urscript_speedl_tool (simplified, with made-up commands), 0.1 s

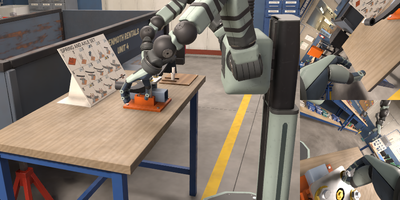R -11 444 1537, 0 100 -3, -5 -3 -100, 5, tips 12 27 104, 13 52 105, 6 36 57, -8 34 51. L -50 390 1096, 0 100 1, 94 0 -34, 40, tips 37 -22 103, 17 -75 105, 6 -75 107, -11 -74 102. Base. Camera 1388, -1 34 94, 100 3 0

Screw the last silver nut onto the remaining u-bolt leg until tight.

right: speedl(in_tool([0.003, 0.006, 0.001, -0.03, -0.05, 2.03]), a=5)
right: rq_move(255)
right: set_thumb([0.000, 0.000, 0.000])
right: set_index([0.000, 0.000, 0.000])
right: set_middle([0.000, 0.000, 0.000])
right: set_ring([0.000, 0.000, 0.000])
left: speedl(in_tool([0.000, 0.000, 0.000, 0.00, 0.00, 0.00]), a=5)
left: rq_move(129)
left: set_thumb([0.000, 0.000, 0.000])
left: set_index([0.000, 0.000, 0.000])
left: set_middle([0.000, 0.000, 0.000])
left: set_ring([0.000, 0.000, 0.000])
set_base([0.000, 0.000, 0.00])
